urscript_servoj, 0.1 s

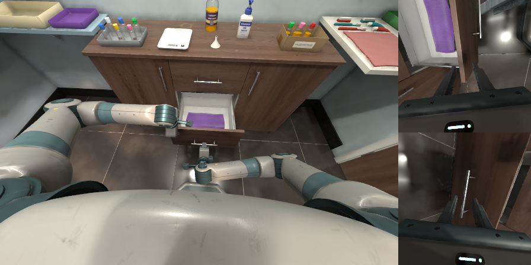R joints 34 17 -100 113 -18 -98 7, 441 -2 461, 74 1 -67, 67 1 74, 42. L joints 59 39 -89 130 38 -92 2, 498 152 582, 37 2 -93, -93 -4 -37, 48. Torso joints 501. Base. Head 4 60. Camera 120 6 1209, 50 3 -87, 7 -100 0
servoj([0.5857, 0.3037, -1.7475, 1.9759, -0.3059, -1.7078, 0.1246]) # right
rq_move(172) # right
servoj([1.0275, 0.6805, -1.5537, 2.2649, 0.6550, -1.6093, 0.0385]) # left
rq_move(160) # left
set_torso([0.501])
set_base([0.000, 0.000, 0.0000])
set_head([0.0710, 1.0473])

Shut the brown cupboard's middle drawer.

servoj([0.5897, 0.3048, -1.7422, 1.9510, -0.2998, -1.6808, 0.1283]) # right
set_base([0.000, 0.000, 0.0001])
set_head([0.0710, 1.0454])
